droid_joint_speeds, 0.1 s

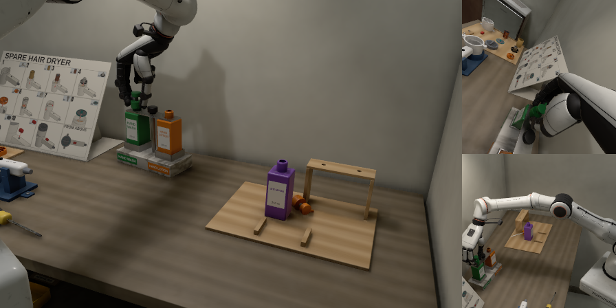R joints -24 58 47 15 83 -111, 683 427 1003, 0 0 -100, -16 99 0, 26, tips 22 42 177, 34 90 178, 9 89 178, -14 57 94, -31 55 85. Torso joints 583. Base. Camera 61 -552 1306, 67 65 -37, 71 -71 4

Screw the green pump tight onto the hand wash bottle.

[-0.01, -0.13, 0.22, 0.11, -0.27, 0.25, 0.81, 0.000, 0.000, 0.000, 0.000, -0.013, 0.000, 0.010, 0.001, 0.003, 0.000, 0.000, 0.000, 0.000, 0.000, 0.000, 0.000, 0.000, 0.000, 0.00]
